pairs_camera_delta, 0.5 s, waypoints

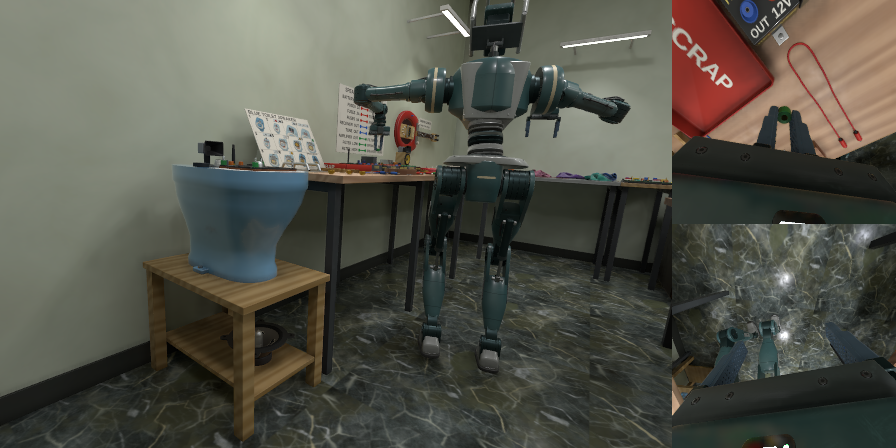R 987 -429 1628, -5 98 17, 96 10 -26, 110. L 235 -424 1893, -5 98 18, 100 4 7, 17. Base. Camera 846, 5 -98 -18

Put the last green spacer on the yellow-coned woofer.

R: rotation rx=+0.0 ry=-0.1 rz=-0.1 | L: position x=+0 y=+0 z=+0 grip=-17 | base forward=-11 left=+7 turn_left=+1.8
